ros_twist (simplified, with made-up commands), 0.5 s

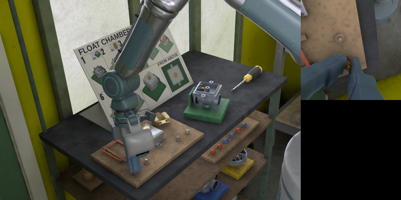R 538 132 35, -17 14 -97, -74 63 22, 10. Base. Camera 19 759 745, 50 -69 -52, -83 -55 -7

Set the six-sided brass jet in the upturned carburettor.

twist: {linear: {x: 0.000, y: -0.002, z: 0.019}, angular: {x: 0.00, y: 0.00, z: 0.00}}
gripper: {position: 0.007}
cmd_vel: {linear: {x: 0.000, y: 0.000}, angular: {z: 0.000}}
